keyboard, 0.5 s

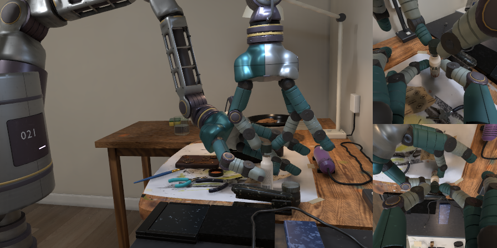R 187 197 755, -1 100 0, 98 1 -20, 22, tips 0 -26 231, 37 132 230, 0 24 234, -37 136 228. L 182 278 761, 49 41 -77, -85 0 -53, 23, tips 0 27 231, 37 -124 232, 0 -24 234, -37 -128 231. Camera 340, -1 19 98, 100 7 0

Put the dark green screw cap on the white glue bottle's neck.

R> d1 f12 x15 thumb 0 0 1 middle 0 -1 -1 L> x15 ring 0 4 2
